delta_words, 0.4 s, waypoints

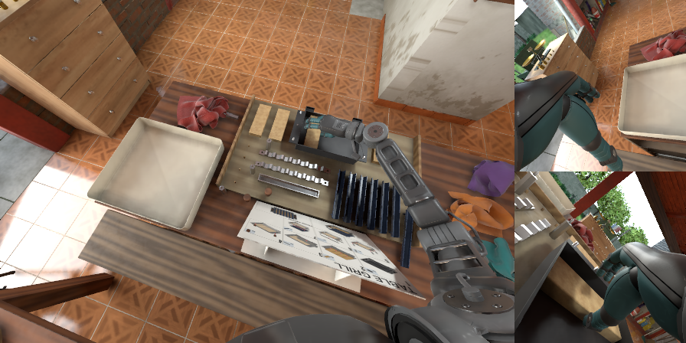R 239 650 448, -31 83 46, -85 -46 26, 66, tips 15 5 124, 23 87 125, 7 87 126, -10 40 66. L -528 335 73, 0 100 0, 26 0 -97, 96, tips 15 12 123, 21 -106 124, 4 -106 125, -13 -107 122. Base. Head -15 68. Camera 1562, 0 93 37, 100 0 0

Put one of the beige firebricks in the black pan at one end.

R left 24 away 7 tipaway 0 close 2t500502500i500500500m500501500r500500499 L right 0 B500500500
